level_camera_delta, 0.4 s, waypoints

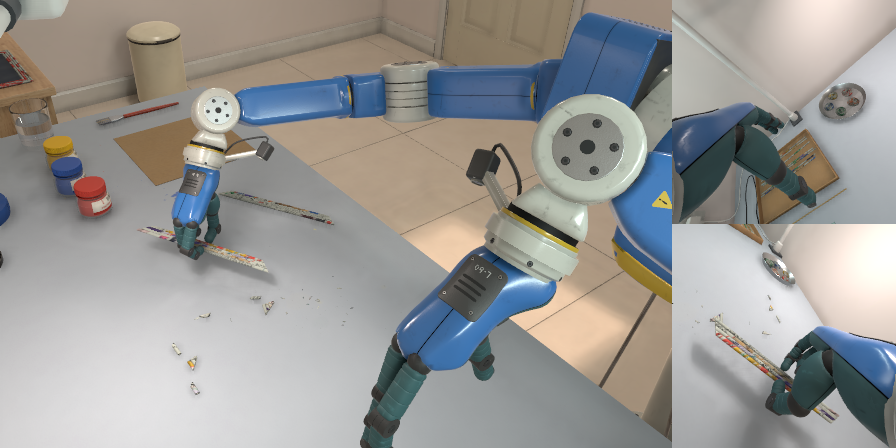R -208 648 819, 0 100 0, -37 0 -93, 10, tips 17 25 106, 19 57 108, 7 44 65. L 80 412 333, 0 100 0, 79 0 61, 96, tips 15 12 123, 21 -106 124, 4 -106 125. Camera 692, 1 59 81, 100 -1 0

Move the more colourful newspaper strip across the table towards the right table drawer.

R459506529500533500496t500501499i501495497m500500500 L500500500500500500500
